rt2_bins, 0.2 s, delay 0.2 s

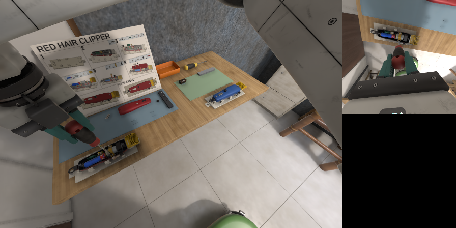R 717 291 1061, -3 -1 -100, 38 -92 0, 31. Base. Head -28 54. Camera 506 161 1304, 51 -27 -81, -47 -88 0

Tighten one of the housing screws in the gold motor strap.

0 128 127 128 128 128 39 197 128 128 128 128 128
